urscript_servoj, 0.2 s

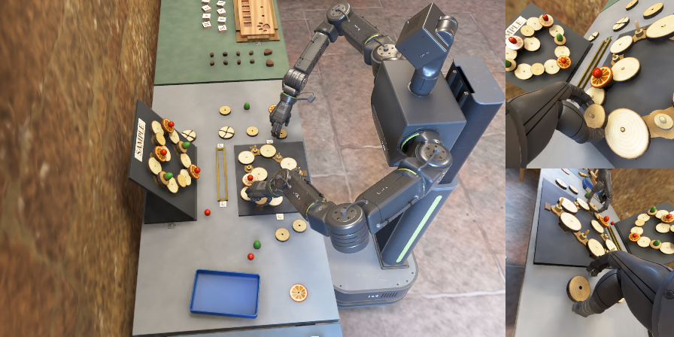R joints 72 78 -101 126 67 -33 2, 398 -229 31, 0 0 -100, 64 77 0, 59, tips 13 4 105, 20 75 106, 5 75 105, -9 34 56, -18 33 50. L joints 93 39 -120 111 42 -41 69, 507 84 39, 1 0 -100, -87 49 -1, 40, tips 13 -13 105, 21 -66 105, 5 -65 105, -8 -36 47, -19 -36 43. Torso joints 694. Base. Camera 598 868 1259, -5 -60 -80, -100 7 1
servoj([1.2603, 1.3629, -1.7666, 2.1925, 1.1781, -0.5682, 0.0434]) # right
rq_move(70) # right
set_thumb([0.013, 0.004, 0.105]) # right
set_index([0.020, 0.075, 0.106]) # right
set_middle([0.005, 0.075, 0.105]) # right
set_ring([-0.009, 0.034, 0.056]) # right
set_little([-0.018, 0.033, 0.050]) # right
servoj([1.6163, 0.6800, -2.0893, 1.9365, 0.7261, -0.7232, 1.2107]) # left
rq_move(128) # left
set_thumb([0.013, -0.013, 0.105]) # left
set_index([0.021, -0.066, 0.105]) # left
set_middle([0.005, -0.065, 0.105]) # left
set_ring([-0.008, -0.036, 0.047]) # left
set_little([-0.019, -0.036, 0.043]) # left
set_torso([0.694])
set_base([0.000, 0.000, 0.0000])

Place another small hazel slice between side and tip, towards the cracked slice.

servoj([1.2257, 1.3431, -1.7789, 2.1677, 1.1320, -0.5341, 0.0636]) # right
rq_move(98) # right
set_thumb([0.013, 0.009, 0.105]) # right
set_index([0.020, 0.071, 0.106]) # right
set_middle([0.005, 0.070, 0.105]) # right
set_little([-0.017, 0.033, 0.050]) # right
servoj([1.6144, 0.6781, -2.0887, 1.9346, 0.7252, -0.7235, 1.2117]) # left
rq_move(171) # left
set_thumb([0.013, -0.014, 0.105]) # left
set_index([0.021, -0.065, 0.105]) # left
set_ring([-0.008, -0.035, 0.048]) # left
set_little([-0.018, -0.036, 0.043]) # left
